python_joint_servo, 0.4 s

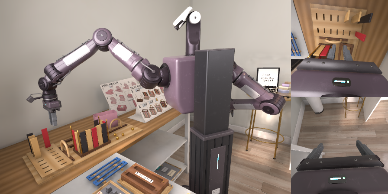R joints -49 31 12 126 25 -60 51, 323 -477 -5, 40 -55 -73, -81 -59 0, 110. L joints 147 36 105 84 32 46 66, 220 724 192, -4 6 -100, 88 47 -1, 24. Torso joints 663. Base. Camera -721 499 542, 92 -28 -27, -31 -95 -6
right.servo_j([-0.856, 0.542, 0.210, 2.203, 0.429, -1.051, 0.887])
right.gripper.move(0.110)
left.servo_j([2.560, 0.631, 1.828, 1.472, 0.550, 0.800, 1.152])
left.gripper.move(0.024)
torso.move(0.663)
base.move(0.000, 0.000, 0.000)

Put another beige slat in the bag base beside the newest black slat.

right.servo_j([-0.853, 0.541, 0.211, 2.201, 0.425, -1.052, 0.888])
left.servo_j([2.639, 1.007, 1.840, 0.955, 0.560, 1.050, 1.138])
